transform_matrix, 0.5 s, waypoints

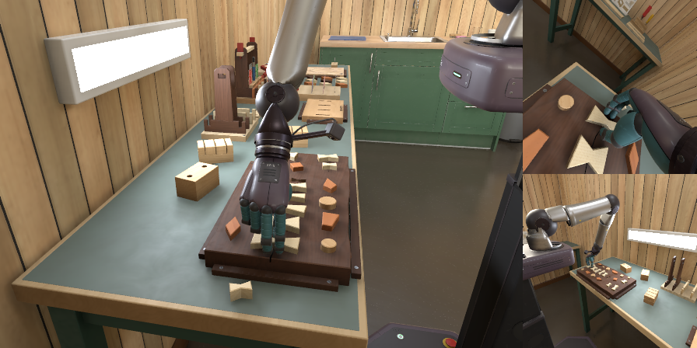R 433 245 53, 0 0 -100, -2 100 0, 26, tips 15 26 125, 24 67 125, 6 67 126, -10 40 63, -22 40 57. Base. Camera 354 763 429, 18 -88 -43, -98 -19 -1
matrix: -1.000 -0.023 0.003 0.433 -0.023 1.000 -0.001 0.245 -0.003 -0.001 -1.000 0.053; gripper: 0.026; thumb: 0.015 0.026 0.125; index: 0.024 0.067 0.125; middle: 0.006 0.067 0.126; ring: -0.010 0.040 0.063; little: -0.022 0.040 0.057
base: 0.000 0.000 0.000

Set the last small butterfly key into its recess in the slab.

matrix: -0.989 -0.125 -0.076 0.446 -0.125 0.992 -0.008 0.271 0.076 0.001 -0.997 0.075; gripper: 0.028; thumb: 0.015 0.025 0.125; middle: 0.007 0.068 0.126; ring: -0.010 0.040 0.066; little: -0.022 0.040 0.059
